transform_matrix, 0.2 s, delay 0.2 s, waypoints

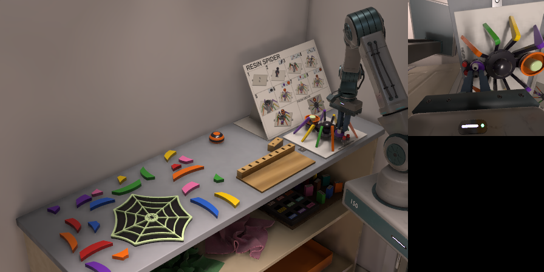R -68 -449 68, 0 -1 -100, 28 -96 1, 13. Base. Camera 1200 1038 1108, -37 -79 -50, -91 42 0
matrix: 0.959 0.282 0.001 -0.068 0.282 -0.959 -0.008 -0.449 -0.001 0.008 -1.000 0.068; gripper: 0.013
base: 0.000 0.000 0.000

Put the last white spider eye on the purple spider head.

matrix: 0.958 0.286 0.006 -0.068 0.286 -0.958 0.004 -0.449 0.007 -0.002 -1.000 0.068; gripper: 0.044
